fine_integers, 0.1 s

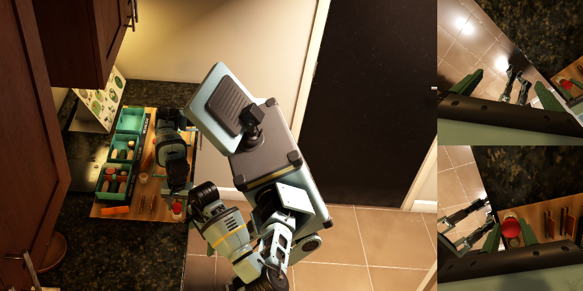R 394 66 75, 0 1 -100, 98 -20 0, 40. L 343 318 208, 0 0 -100, 35 -94 0, 110. Base. Camera 519 1207 1446, -17 -72 -67, -98 18 6
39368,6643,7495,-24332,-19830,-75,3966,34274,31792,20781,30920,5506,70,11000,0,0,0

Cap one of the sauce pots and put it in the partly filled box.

39336,6576,5719,-24286,-19795,-107,2782,34278,31792,20777,30921,5506,68,11000,-12,-7,-1
